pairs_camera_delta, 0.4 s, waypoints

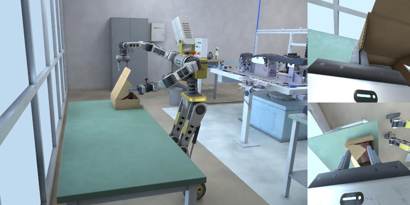R -272 -288 2368, -4 98 18, 96 -1 26, 50. L -193 -100 2101, -96 9 -25, -26 -24 93, 3. Base. Camera 580, 2 -97 -25

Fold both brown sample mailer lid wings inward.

R: position x=+4 y=+28 z=+21 rotation rx=-13.4 ry=+0.5 rz=-4.7 | L: position x=+0 y=+2 z=+0 rotation rx=+0.2 ry=+0.1 rz=-0.5 grip=+1 | base forward=+0 left=+0 turn_left=+0.0
